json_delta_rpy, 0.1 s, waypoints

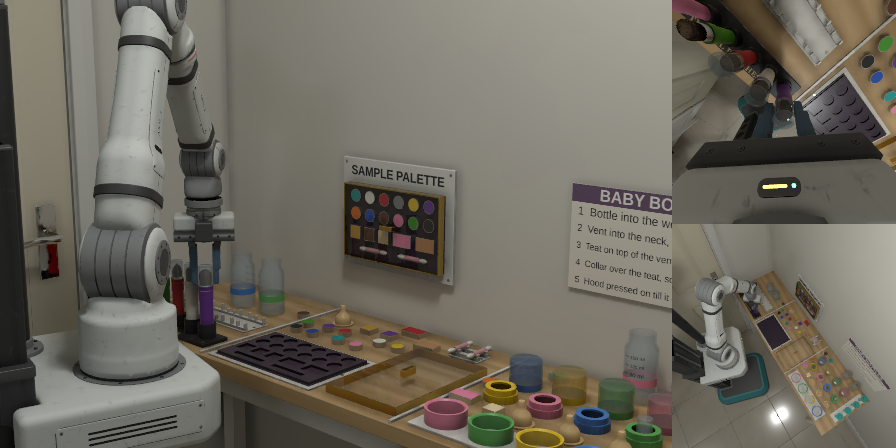R 312 315 125, 0 0 -100, 92 -40 0, 28. Base. Camera -371 -1378 613, 48 85 -21, 87 -50 0

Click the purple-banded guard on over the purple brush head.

{"arm": {"position": {"x": 0.1, "y": -0.2, "z": -13.9}, "rotation": {"roll": -0.2, "pitch": -0.4, "yaw": -0.5}, "grip": 0.19}, "base": {"forward": -0.8, "left": 0.0, "turn_left": 0.0}}
